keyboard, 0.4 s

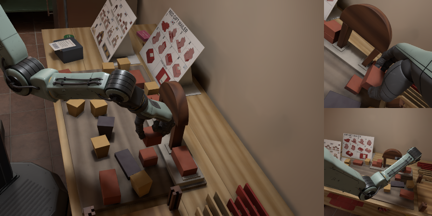R 54 738 751, 0 100 0, 91 0 41, 48, tips 20 22 149, 31 89 150, 8 89 150, -13 51 68. Base. Camera 926, 8 64 76, 99 -12 0

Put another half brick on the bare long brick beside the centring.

> d68 f23 s15 e3 x15
